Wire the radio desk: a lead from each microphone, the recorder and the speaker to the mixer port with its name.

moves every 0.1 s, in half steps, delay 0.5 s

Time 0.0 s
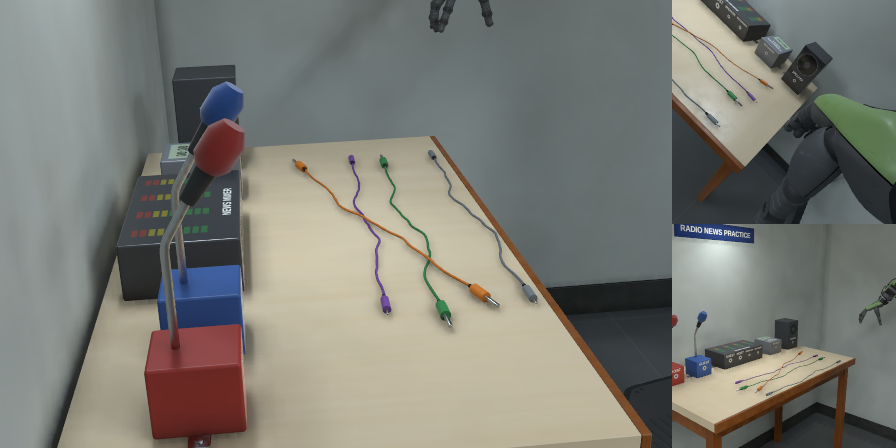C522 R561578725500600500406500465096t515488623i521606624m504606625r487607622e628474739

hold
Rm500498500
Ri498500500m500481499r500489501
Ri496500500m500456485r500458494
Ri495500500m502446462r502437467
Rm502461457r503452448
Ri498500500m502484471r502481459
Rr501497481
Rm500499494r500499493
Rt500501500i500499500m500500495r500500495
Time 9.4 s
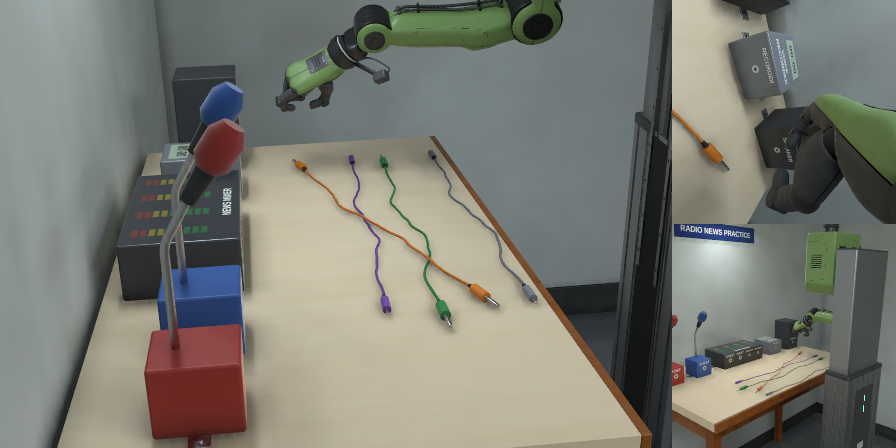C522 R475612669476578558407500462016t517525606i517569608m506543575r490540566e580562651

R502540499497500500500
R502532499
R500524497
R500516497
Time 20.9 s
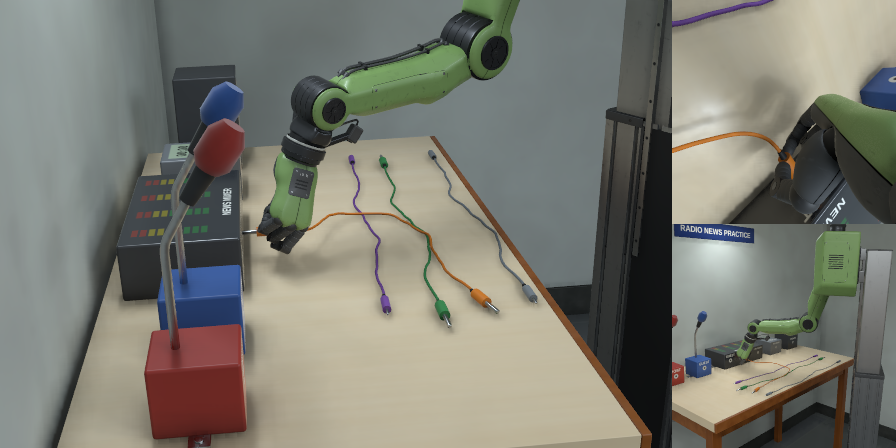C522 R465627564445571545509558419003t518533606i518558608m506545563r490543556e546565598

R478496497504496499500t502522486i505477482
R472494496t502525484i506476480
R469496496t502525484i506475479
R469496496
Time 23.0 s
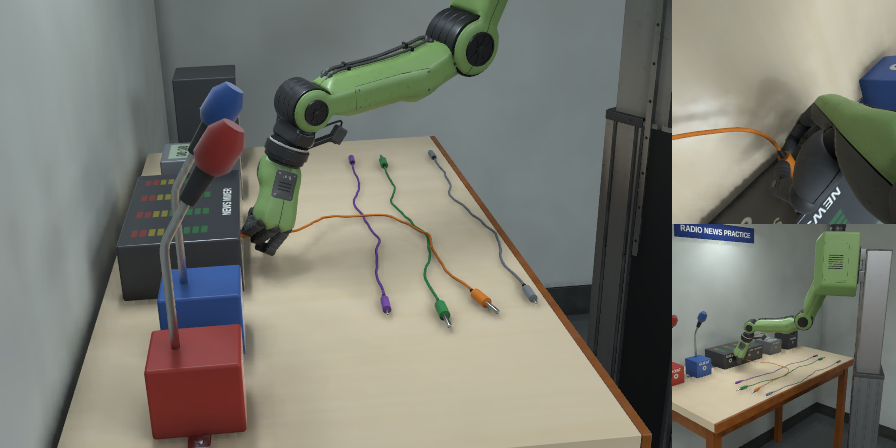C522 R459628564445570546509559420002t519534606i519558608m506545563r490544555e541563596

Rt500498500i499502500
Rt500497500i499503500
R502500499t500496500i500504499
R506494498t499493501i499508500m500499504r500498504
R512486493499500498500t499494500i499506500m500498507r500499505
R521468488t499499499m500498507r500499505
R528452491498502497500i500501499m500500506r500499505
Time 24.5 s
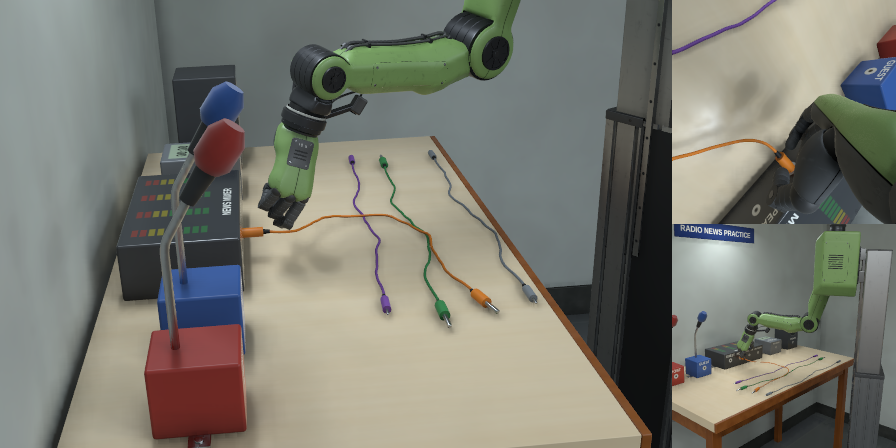C522 R470615570458574553495556417014t517527606i517567608m506543574r490540565e549566605

R549492619513574507500
R549494619514572512500
R549492619518572517500
R552492619520570520500
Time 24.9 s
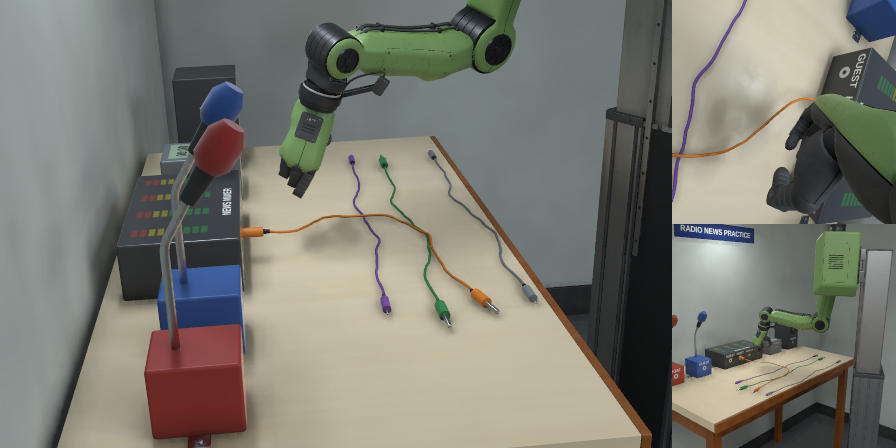C522 R484613598499574568450558436014t517527606i517567608m506543574r490540566e553565623

R553492621523568523500
R553492621525566526500
R552490619528562529500
R553492618527558532500
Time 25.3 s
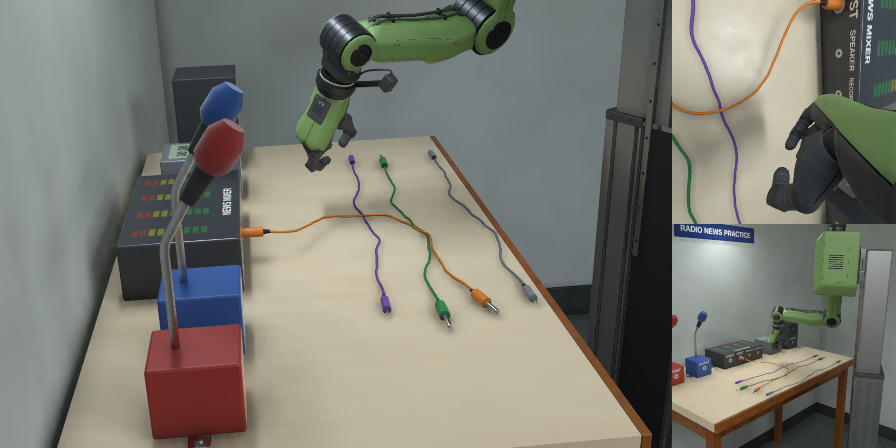C522 R495611622530568567421557477014t517527606i517567608m506543574r490540566e556559641

R553492618530556535500
R555490620531552540500
R555490620532548541500
R553492614530544542500
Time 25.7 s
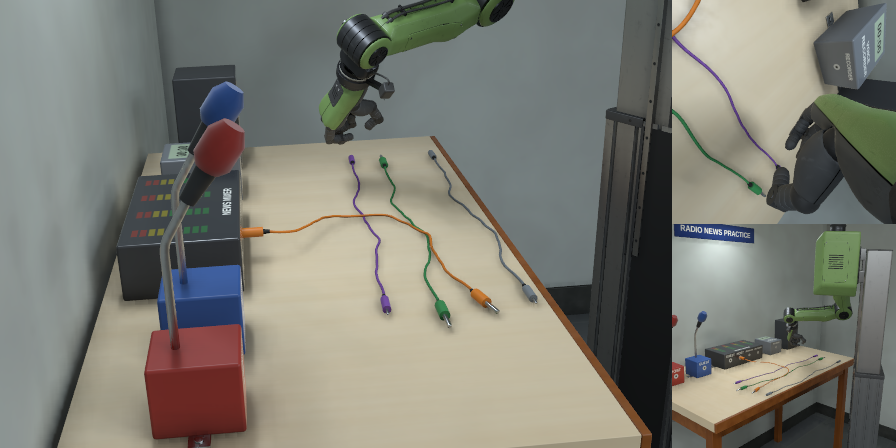C522 R506610644547564561413544520014t517527606i517567608m506543574r490540566e560549658

R541492589524534537500
R528492562518522527500
R513494533510512513500
R503498510504504505500
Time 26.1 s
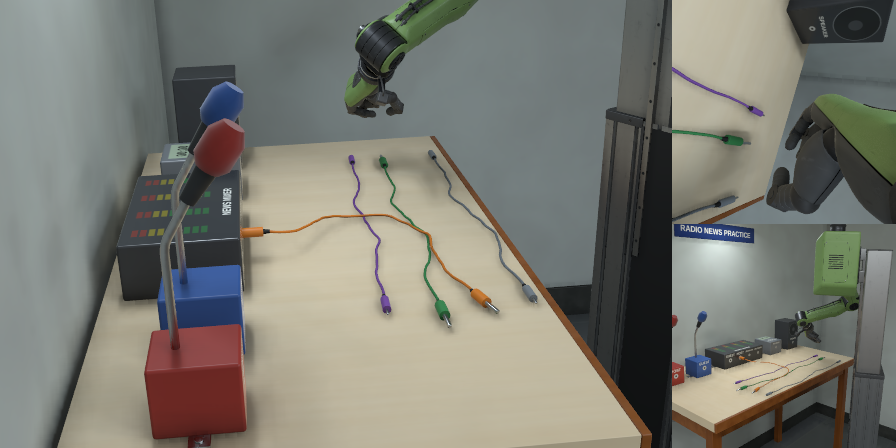C522 R518608669552565555421513560014t517527606i517567608m506543574r490540566e563537671

R500498500
hold
hold
B500500507
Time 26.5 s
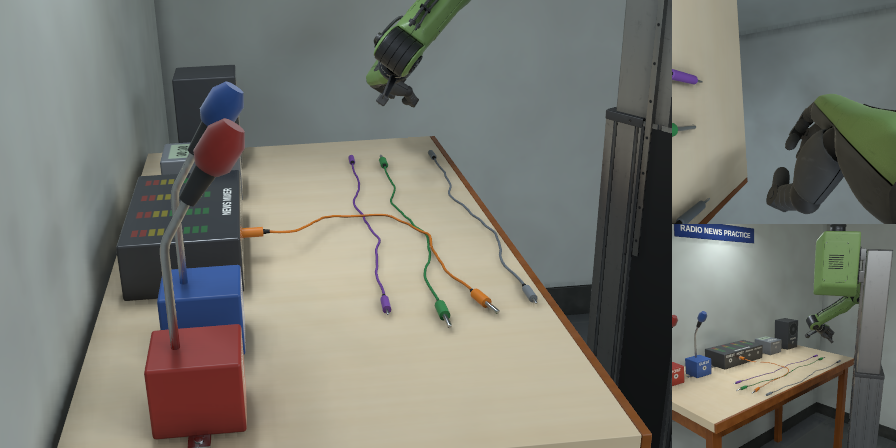C522 R525607686549569554437485576014t517527606i517567608m506543574r490540566e565531675

B500500520
R499500498 B500500537
R498500497 B500500550
B500500561
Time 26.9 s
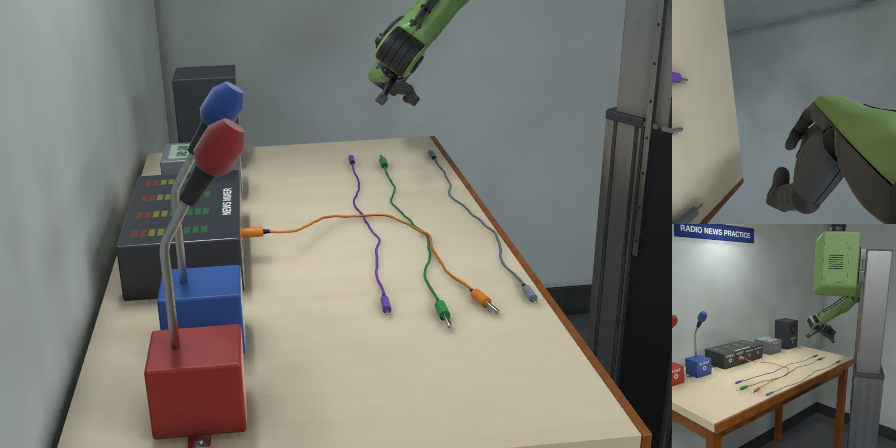C522 R526607687548569554437484576014t517527606i517567608m506543574r490540566e565531675

B500500568
R499498498 B500500573
B500500575
B500500574
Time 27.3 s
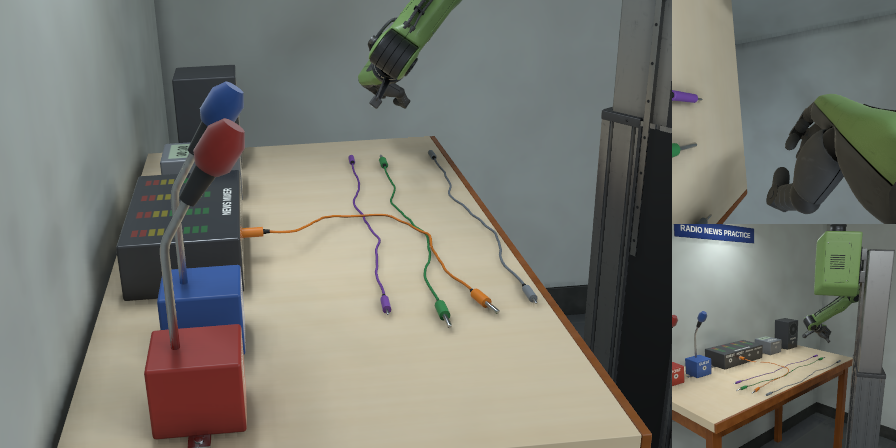C522 R516607678543569558430484570014t517527606i517567608m506543574r490540566e556531671

B500500569
B500500561
B500500551
R501500502 B500500538
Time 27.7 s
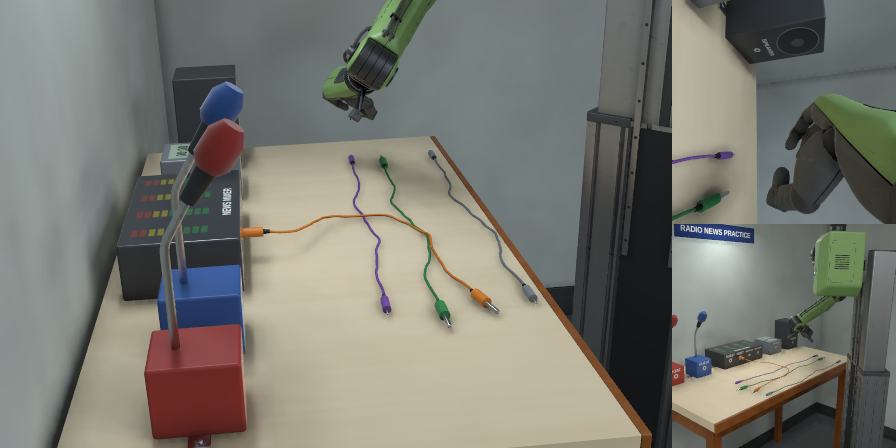C522 R497607656530569566417484554014t517527606i517567608m506543574r490540566e538531657

R502500503 B500500524
B499500510
R502502503 B495500504
B487500506
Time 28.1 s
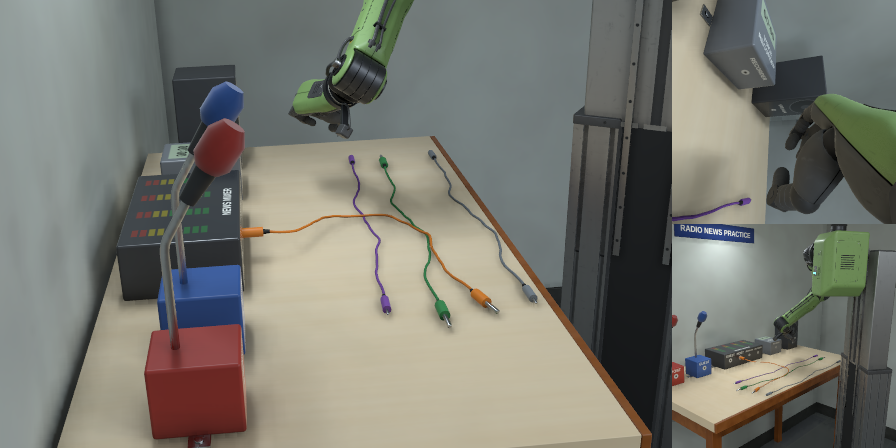C522 R484607632516569571408484537014t517527606i517567608m506543574r490540566e525531643

B478500512
R502498503 B469499518
B461499522
B454499525
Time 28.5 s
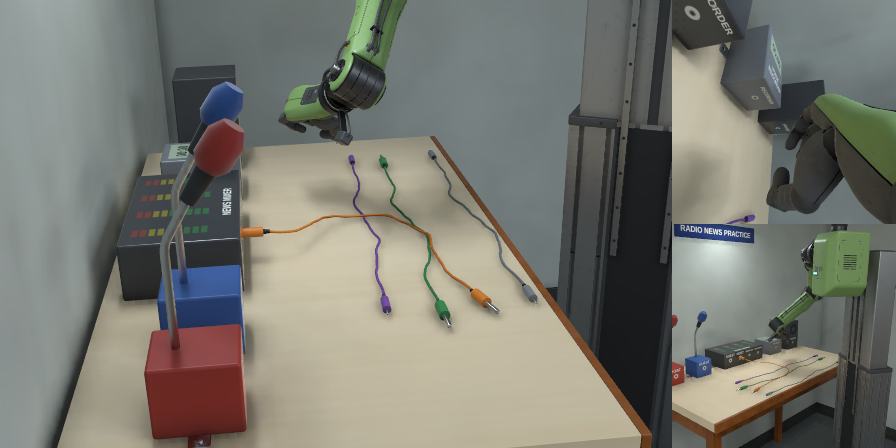C522 R483607629514569571407484534014t517527606i517567608m506543574r490540566e522531639

R500500500 B447499529
B441498534
B436498536
B432498537
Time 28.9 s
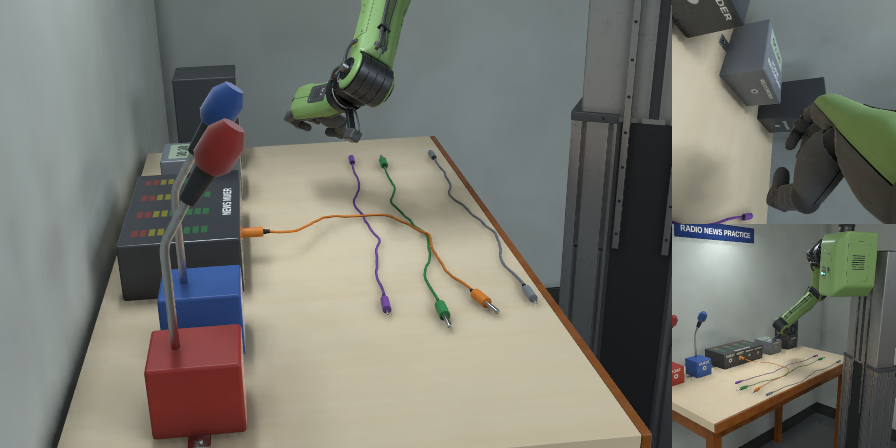C522 R485607634511569572406484529014t517527606i517567608m506543574r490540566e525531646

B430497539
B428497541
B428497539
B428497538
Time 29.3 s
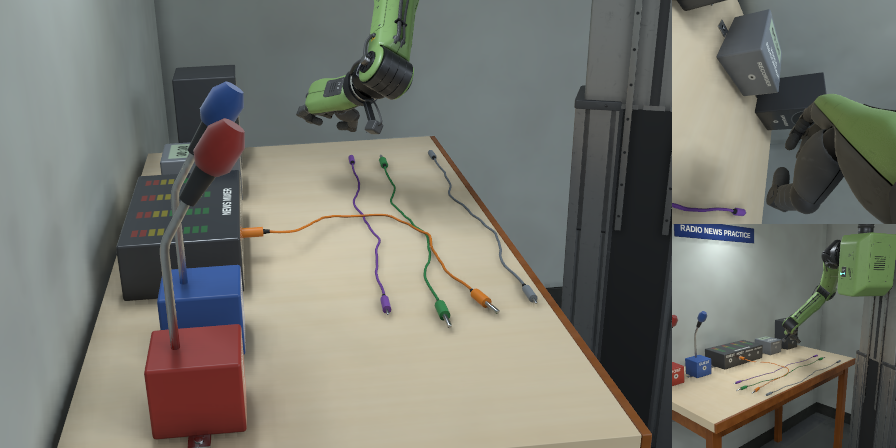C522 R491607646503569573403484519014t517527606i517567608m506543574r490540566e529531660

B430497538
B433498536
B437498534
B442498533
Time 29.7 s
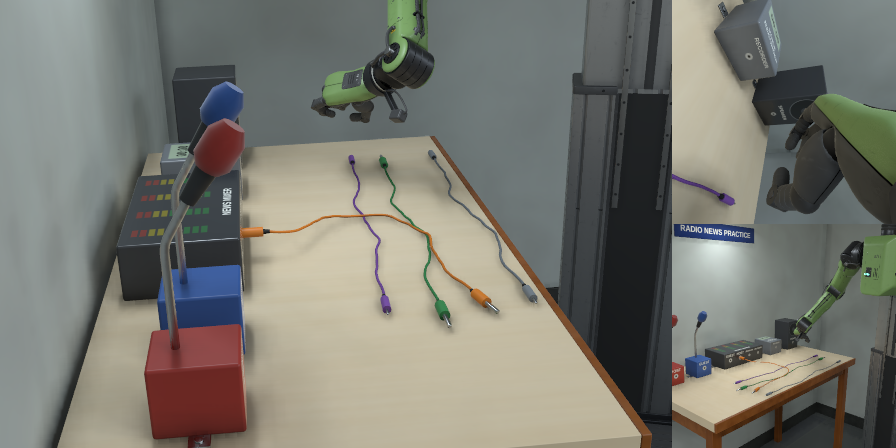C522 R497607659494569572402484507014t517527606i517567608m506543574r490540566e532531677

B448498529
B455499524
B462499520
B471499516
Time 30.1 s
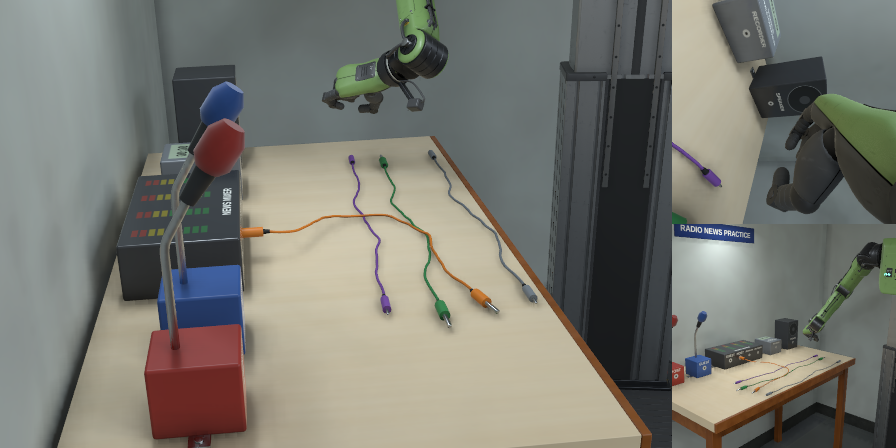C522 R500607671487569571401484498014t517527606i517567608m506543574r490540566e533531695

R502500499 B479499512
B488499506
R500500497
hold
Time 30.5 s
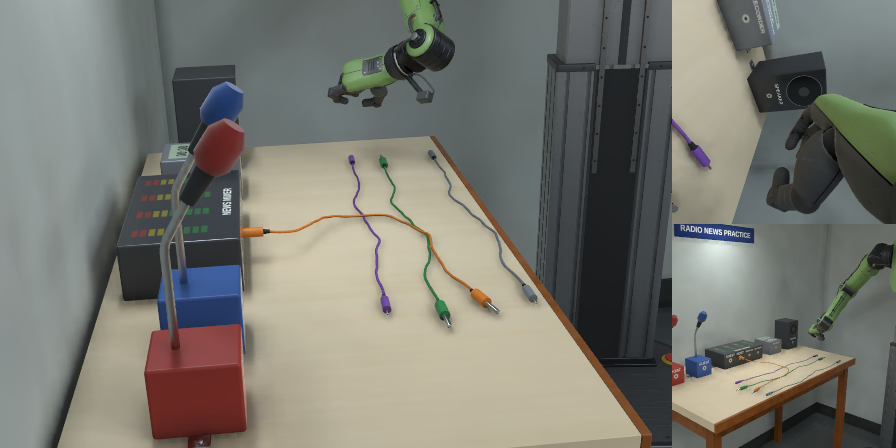C522 R501607680482569570402484490014t517527606i517567608m506543574r490540566e532531706

hold
hold
hold
hold
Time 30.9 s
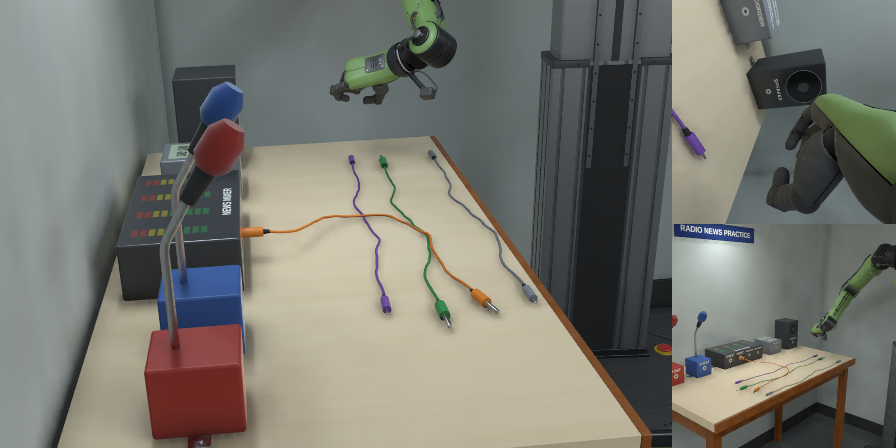C522 R501607683480569570402484488014t517527606i517567608m506543574r490540566e532531710

R497524492496500495500 B500500500
R492552483491502489500
R487574477486502485500
R486584475483502485500
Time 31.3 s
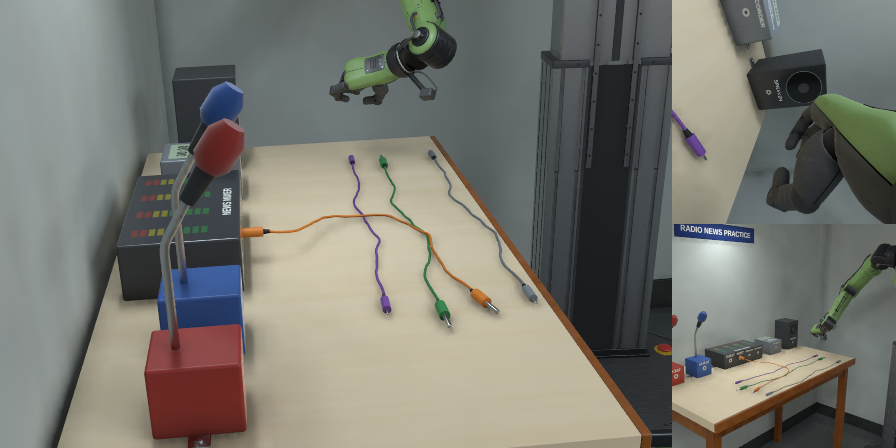C522 R501607683480569570402484488014t517527606i517567608m506543574r490540566e532531710

R488578481486502485500
R493564488489502489500
R498550494491502492500
R500538497492502493500
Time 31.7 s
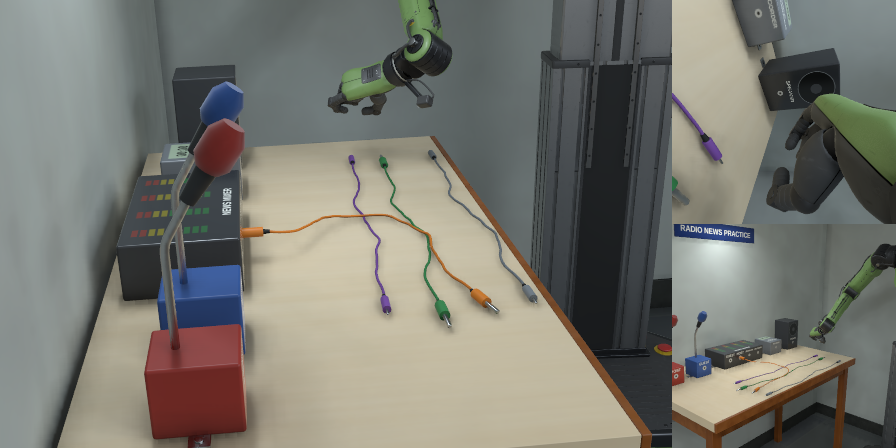C522 R500617680486574566401490490014t517527606i517567608m506543574r490540566e535536708

R500528500
R500522500498502497500
R501516502
R500508500499500498500
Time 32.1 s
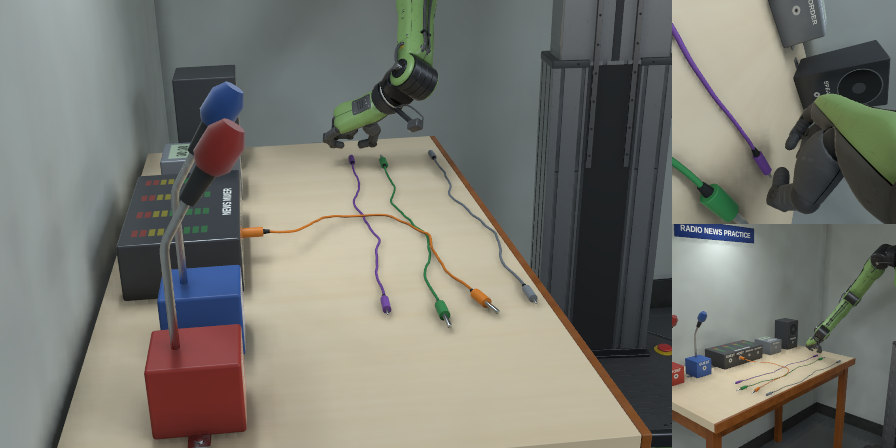C522 R498631676494580560400498492014t517527606i517567608m506543574r490540566e540543704

R499502498
hold
R500500500
hold
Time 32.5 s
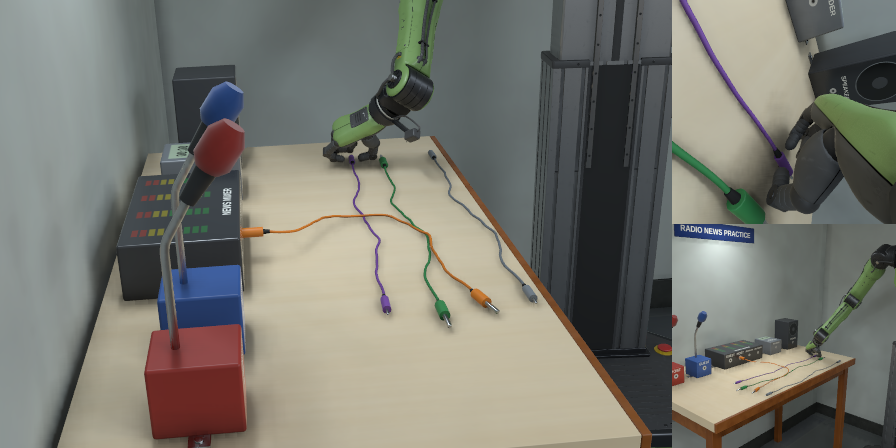C522 R499637676497581559400501494014t517527606i517567608m506543574r490540566e542546702

Rt500504500i500496500
Rt500505500
Ri500495500
Ri500495500
Rt500501500
Rt500502500i500495500
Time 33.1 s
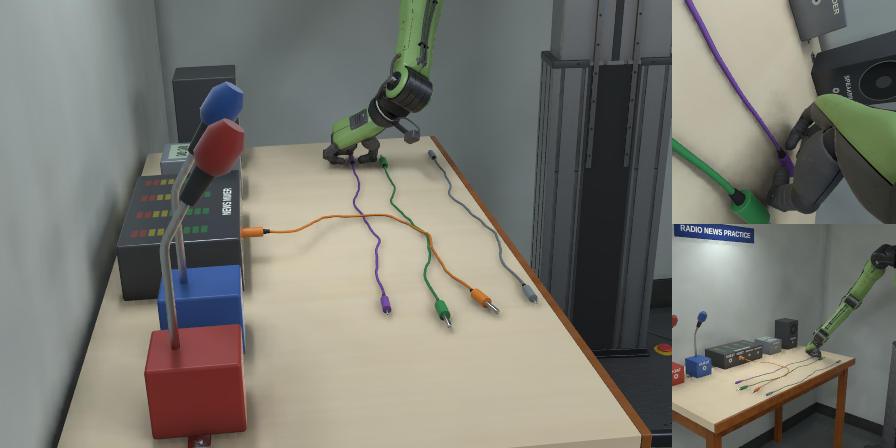C522 R498637676497581558400501493012t517527606i517567607m506543574r490540566e542546702

Rt500503500i500495500
Rt500503500
Rt500503500
Rt501505497i501494497m500500499r500500499
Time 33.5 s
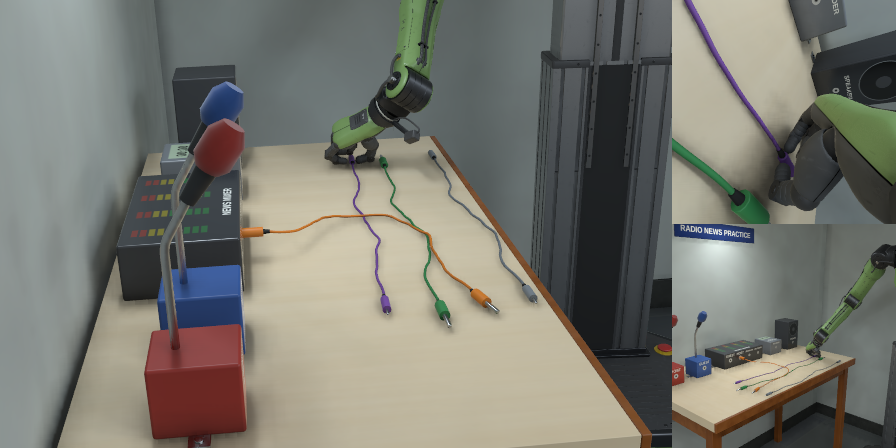C522 R498637676497581558400501493005t517532606i518561607m506543574r490540566e542546702

Rt502513492i503487492m500500497r500500497
Rt503518488i504482487m500500497
Rt502516490i504484489m500500497r500500497
R500496500t502518489i504482488m500500497r500500497
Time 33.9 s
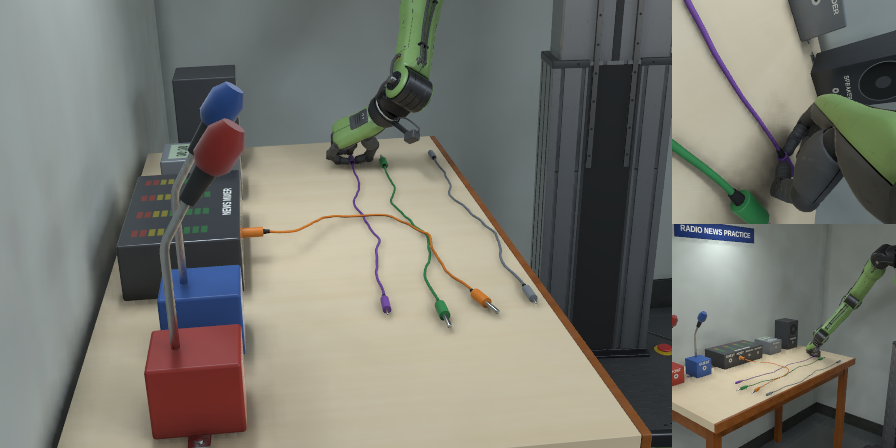C522 R498637676497581558400501493001t517534607i518558608m506543574r490540566e542546702

R500488500501500502500m500500497
R500474500504498505500t502516489i504484489m500500497r500500497
R502462499504496505500t501512492i502487492m500500497
R509450495508484501500t501508495i502492495m500500497r500501497
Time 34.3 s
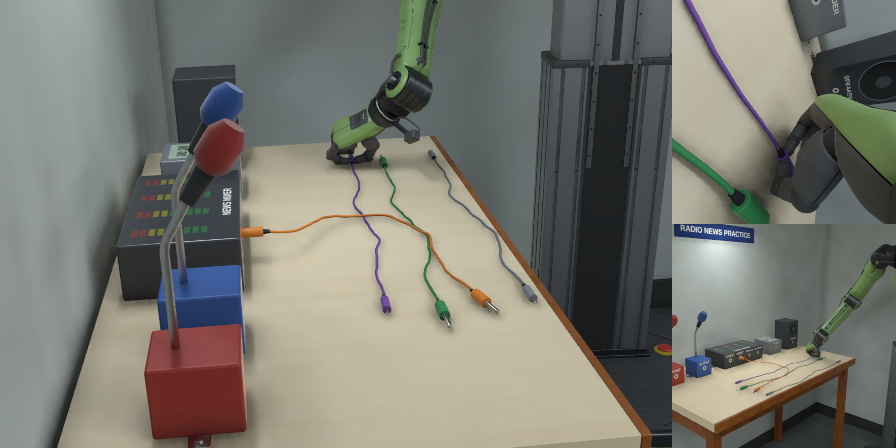C522 R498637676497581558400501493001t518535606i518558607m506544570r490540562e542546702

R515442491516472495500t501507496m500500497
R521448488519462488500t501507496i498491494
R525460486519456482500t502510495i501489493m500501498r500501499
R528470484521452481500t501510495i502490494
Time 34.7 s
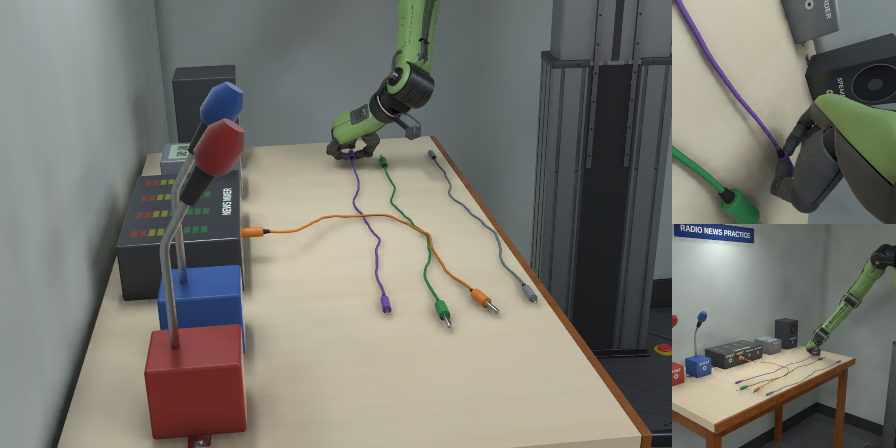C522 R499631676493580560400498491000t518535606i522557608m506544566r490540558e541543704

R528474484520452480500t501507496i501492495m500501499r500501499
R528476484519452482500r499502499
R529478485519452482500
R531480484519450482500
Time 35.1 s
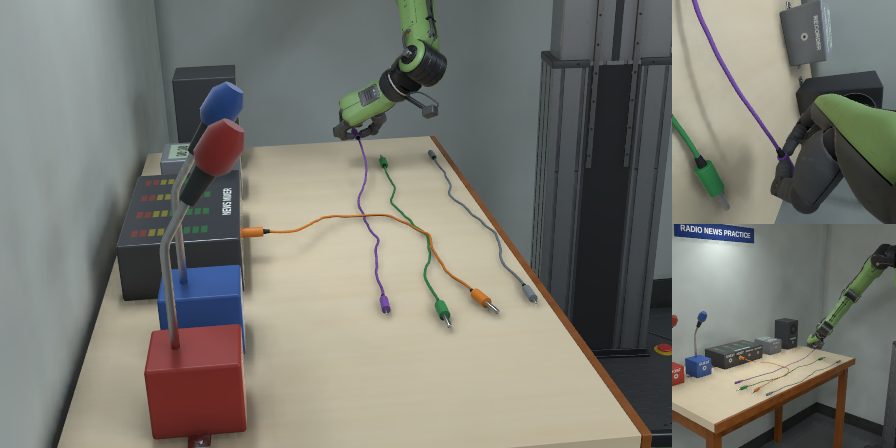C522 R503620674481573566408510463001t518535606i521557608m506544563r490541556e535536709

R529480485519450485500
R529478485519452485500
R529480485520450487500
R529480485519450488500
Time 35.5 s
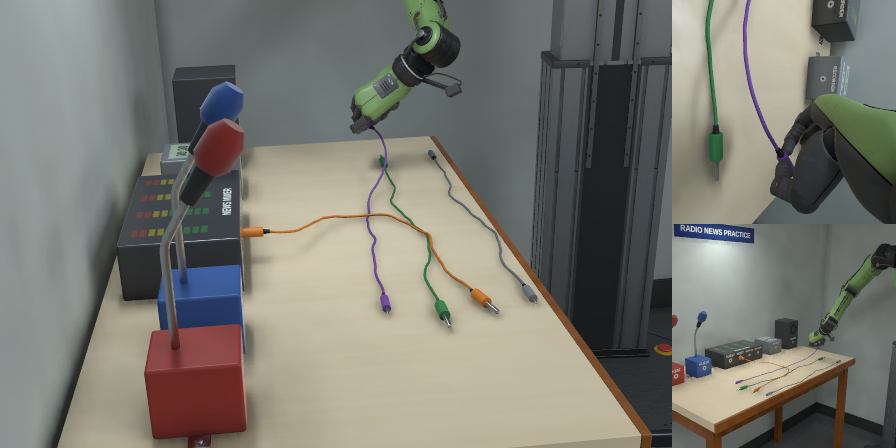C522 R507615671468567567426526439001t518534606i520557608m506545562r489543555e532529711

R529480485517452489500
R524484489514462492500
R517490492511472494500
R510494497506486498500
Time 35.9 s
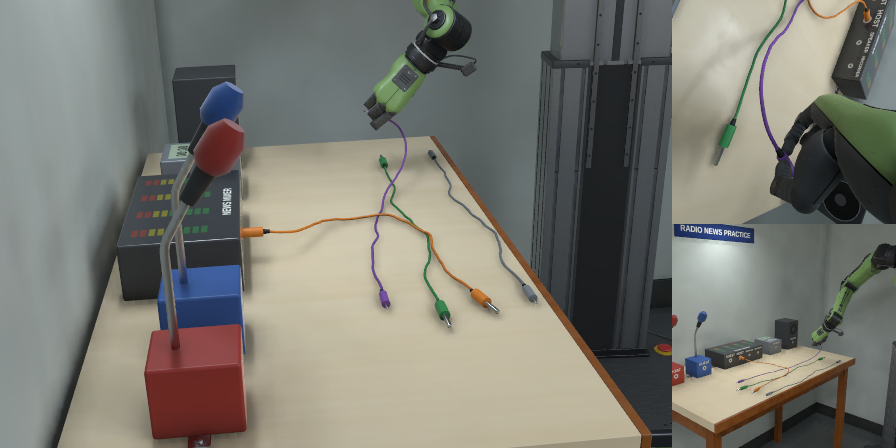C522 R512611667451562562456543421001t518534606i520557608m506545562r489544555e528524712

R504498499
hold
hold
B502500497
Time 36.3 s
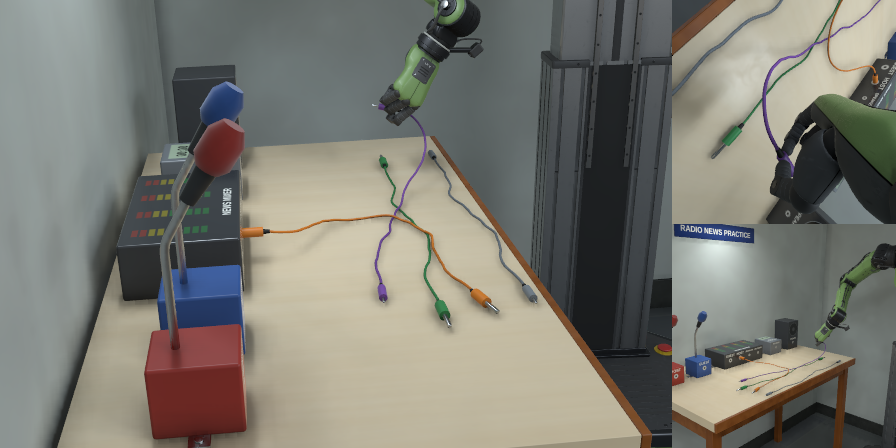C522 R517607664438559552482554418001t518534606i520557608m506545562r489544555e526519712

R500500500 B509500489
B519500477
B530499465
R499500496 B539498454
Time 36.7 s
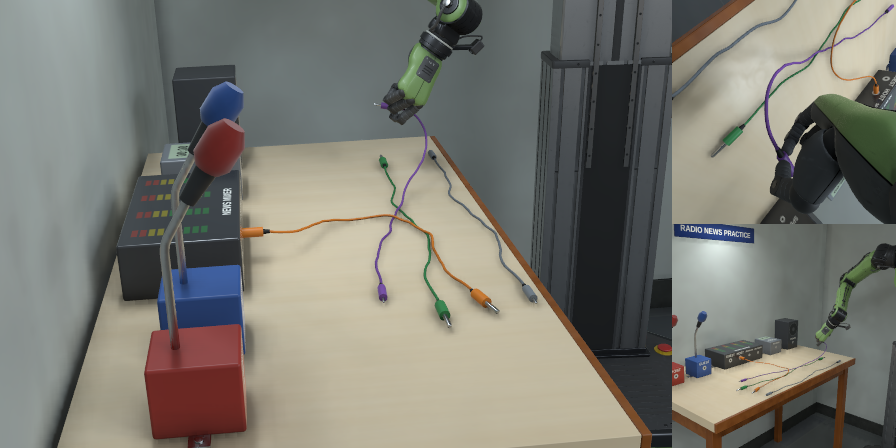C522 R517607664438559551484554418001t518534606i520557608m506545562r489544555e526519712

B547498445
R500502500 B554497438
B559497431
B564496424
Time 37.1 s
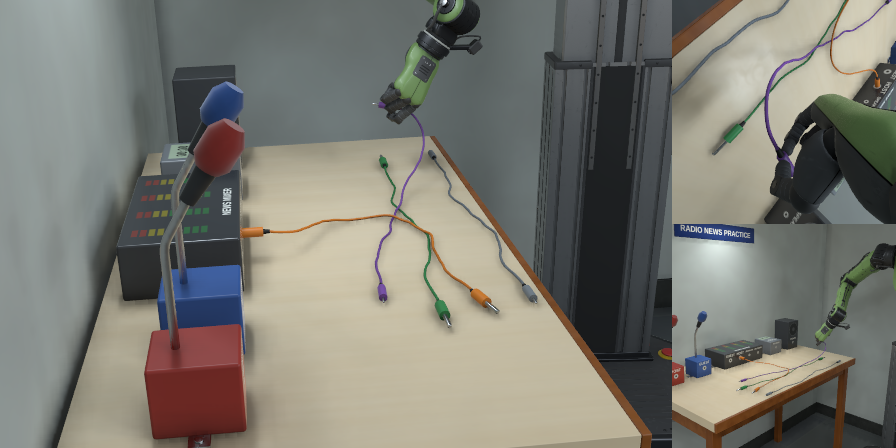C522 R515607665441559555478554419001t518534606i520557608m506545562r489544555e527519712

R500500500 B566495421
B567495419
B566495422
B564495425
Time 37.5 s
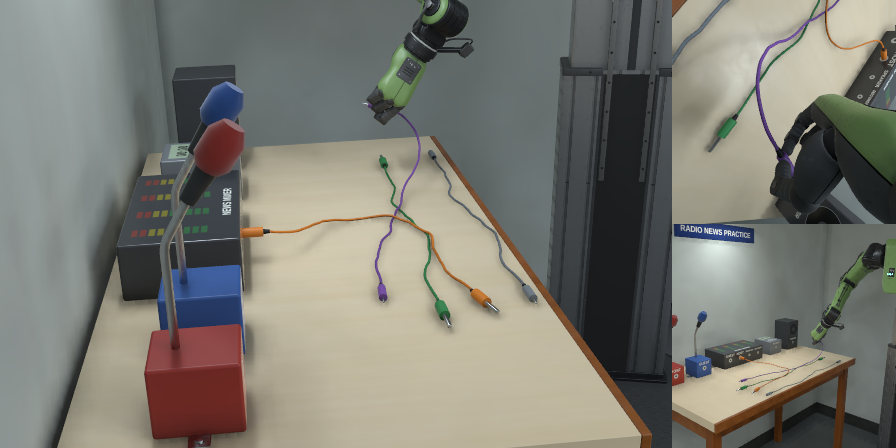C522 R510607666452559565464554424001t518534606i520557608m506545562r489544555e529519709

B560496429
B555497437
B548497445
B540498452
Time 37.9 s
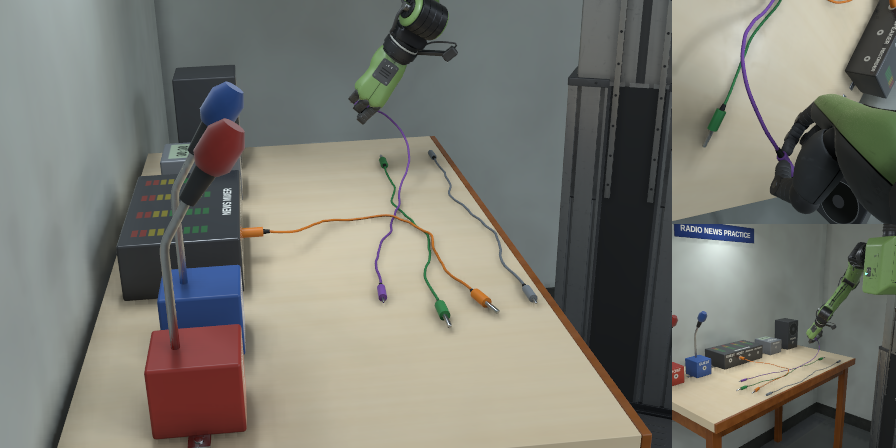C522 R503607669471559575446554436001t518534606i520557608m506545562r489544555e533518706

R501500502 B530498464
B521499476
R501498502 B511499488
R502498499 B503499501
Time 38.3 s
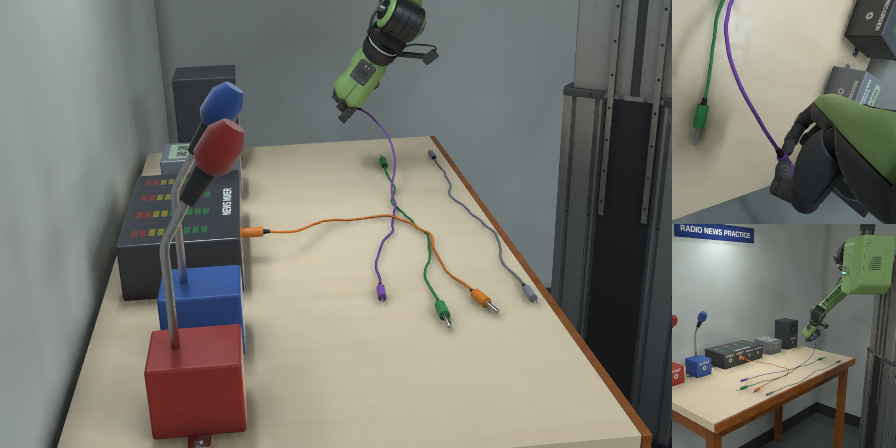C522 R498607672485559579435555447001t518534606i520557608m506545562r489544555e534518703

B499499515
B499499531
R498500497 B500499547
B500499559
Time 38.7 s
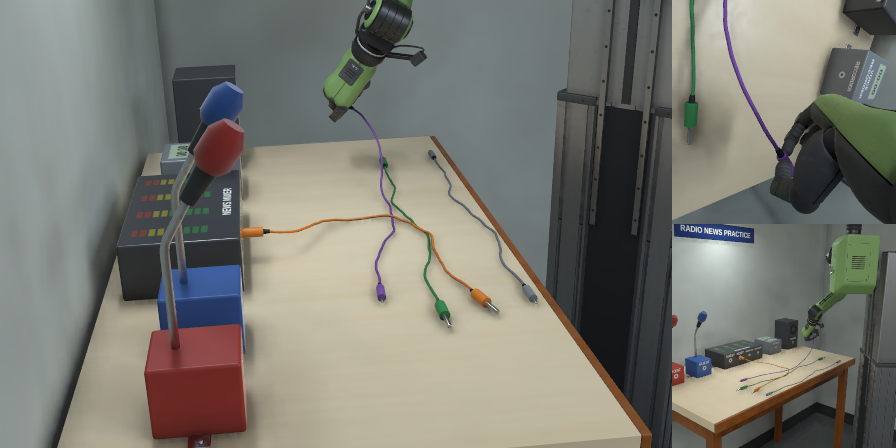C522 R496607672490559580432555451001t518534606i520557608m506545562r489544555e535519701

B500499567
R500498497500498500500 B500499571
B500499569
R503500500500500500500 B501499564
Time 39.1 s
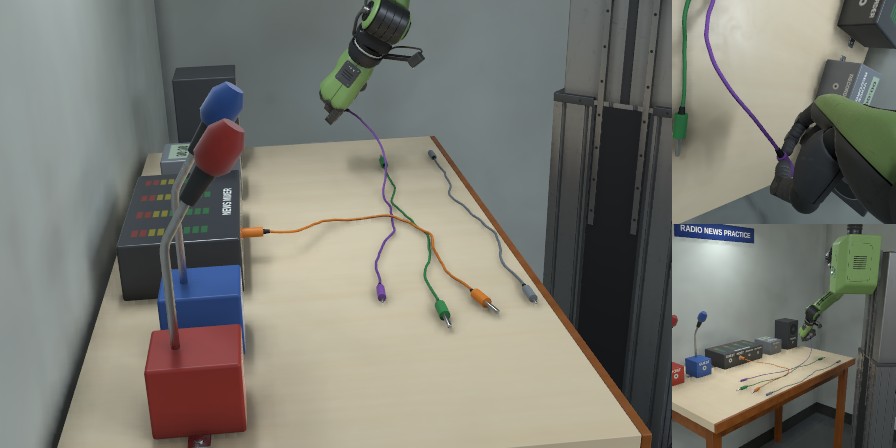C522 R490607661481559578437554444001t518534606i520557608m506545562r489544555e528519695

B501499553
R500500500 B501499541
B500499525
R501498504
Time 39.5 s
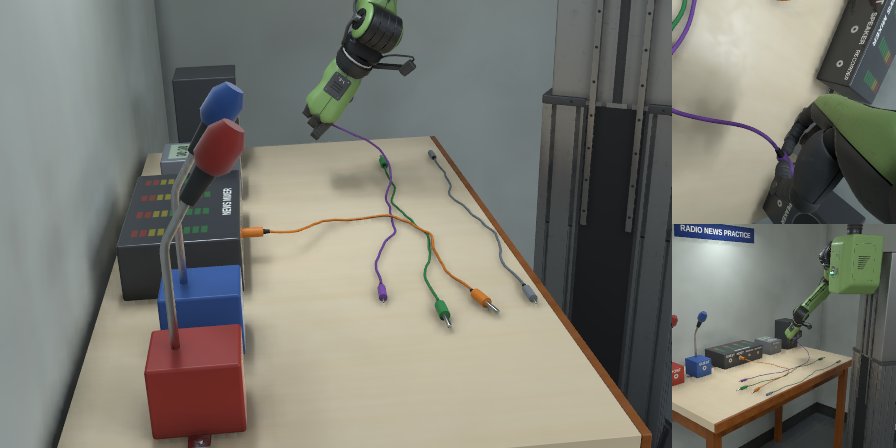C522 R483607639467559574449554433001t518534606i520557608m506545562r489544555e513519678

hold
R500500503
Rt502507497
hold
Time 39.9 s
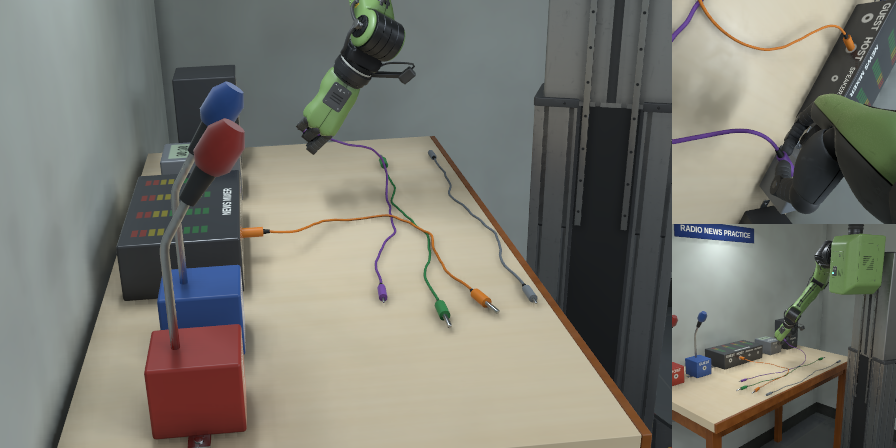C522 R481607623458559569458555428001t518534606i520557608m506545562r489544555e506519666

hold
Rt501510496i500490495
hold
hold
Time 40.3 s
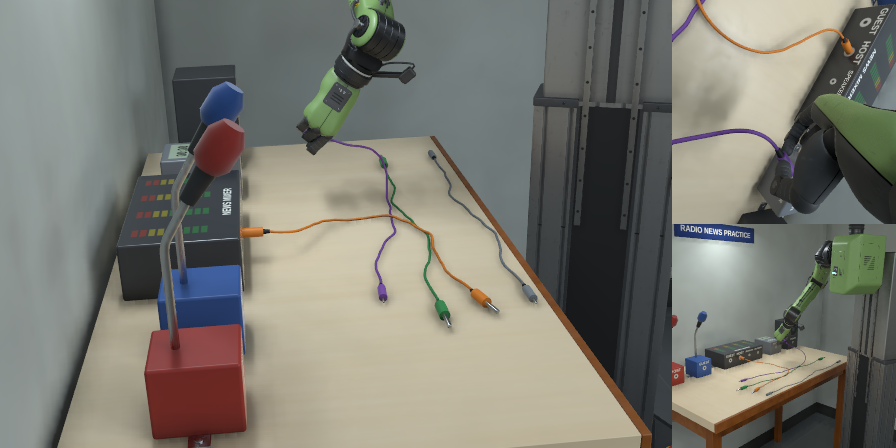C522 R481607624458559569458554428001t518534606i520557607m506545562r489544555e505519666

hold
R493500513507492499500 B500500500
R484500528517484499500
R472502545524476499500
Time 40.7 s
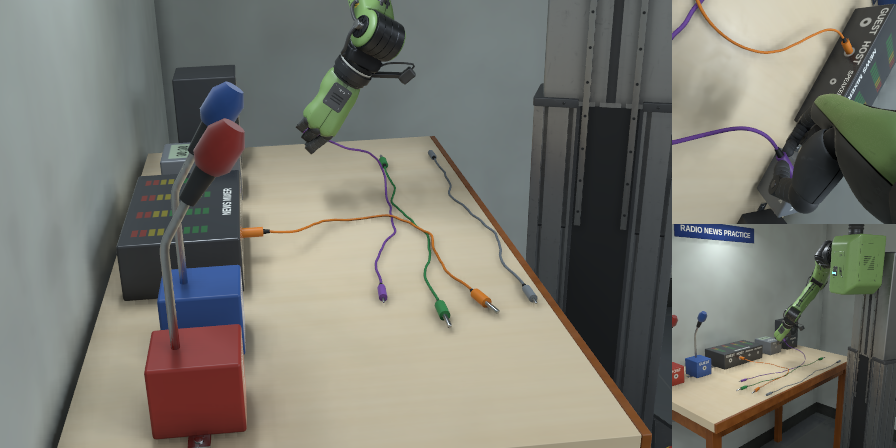C522 R481607624458559569458554428002t519534607i519556608m506545562r489544555e505519666

R463502554529472498500
R463502554530472497500
R467500549528474496500
R472500539523478497500
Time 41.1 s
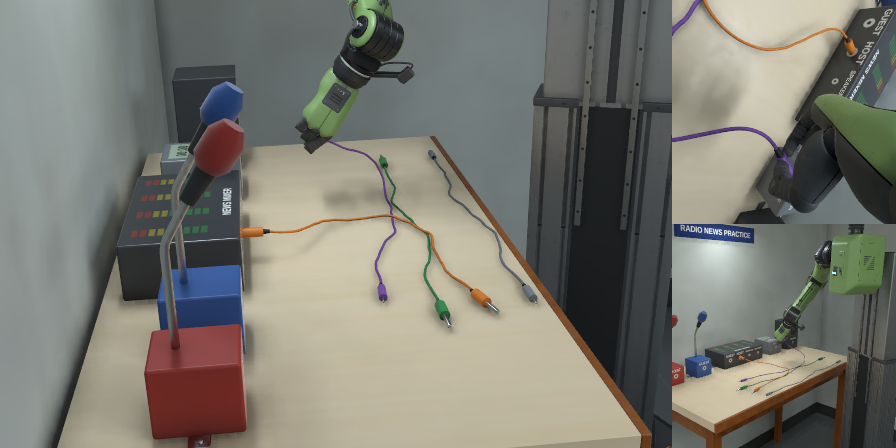C522 R479607627453554570463560429002t519534607i519556608m506545562r489544555e504517666

R477500533519484498500
R486500524513490497500
R491500515509492498500
R496500505
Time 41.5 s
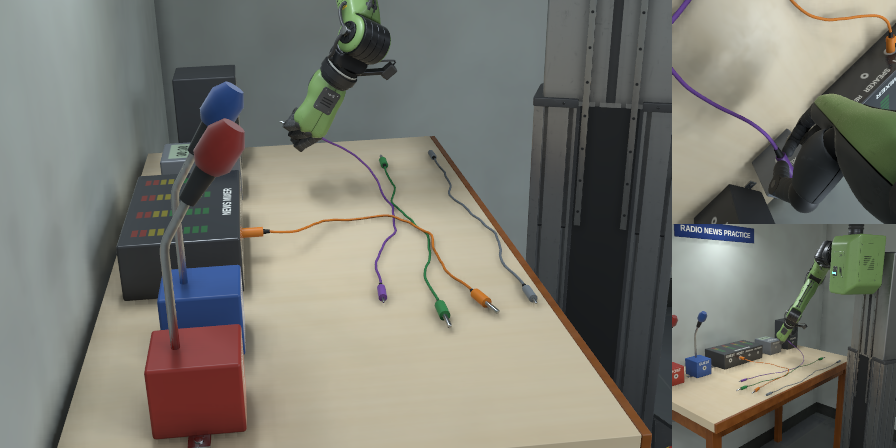C522 R471607637441542569477573436002t519534607i519556608m506545562r489544555e501511665

hold
hold
R494514499495500496500
R489528499488498491500
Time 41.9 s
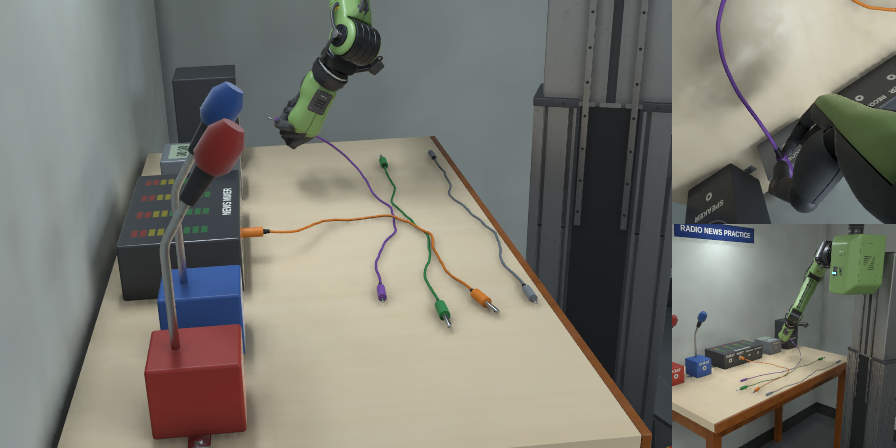C522 R467606643435535567484580442002t519534607i519556608m506545562r489544555e499509665

R484542499482494486500t500511494i502491495
R480548500477492483500
R479548499474492482500t500512493
R482544499472492481500t500514492i502489493
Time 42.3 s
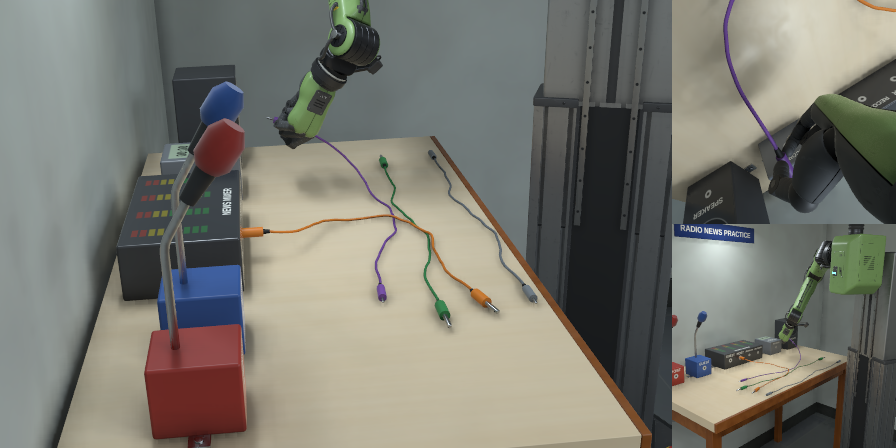C522 R466609643435538566486579441002t519534607i519556608m506545562r489544555e500509665

R486538498474490480500t500516491i502487492
R489530499475490481500t501517489i503485490
R490524497475490481500t501516490i502485490
R492518499475488481500t501512493i502489493
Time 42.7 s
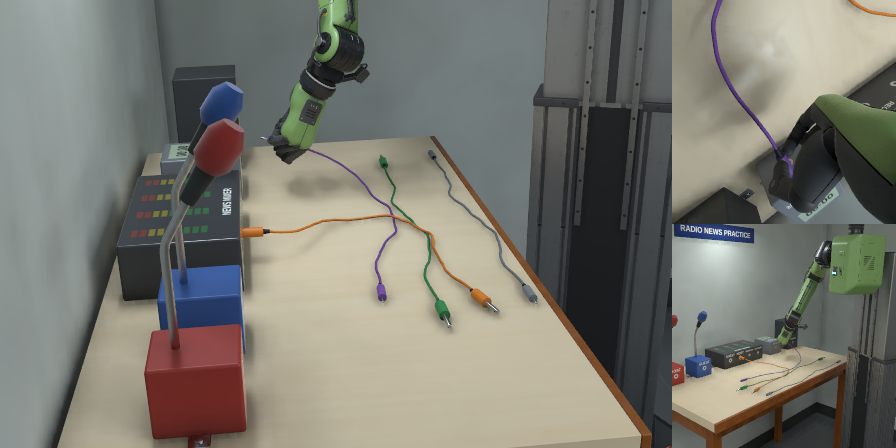C522 R463618642437553557496571430001t519534607i519556608m506545562r489544555e500510666

R494512499481490485500t500510494i502491494
R497506500487494490500
R500502500494496495500i497491494
hold
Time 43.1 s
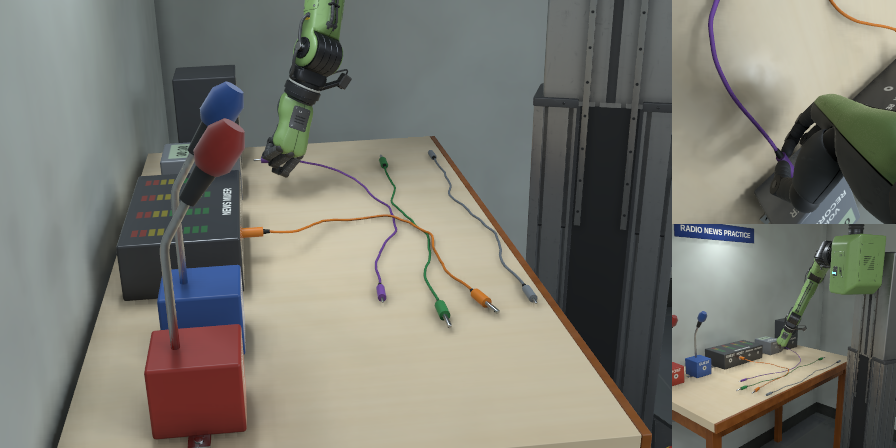C522 R460625642442571541510556418001t518534607i518556608m506545562r489544555e501510666

hold
hold
Rt503509496
hold
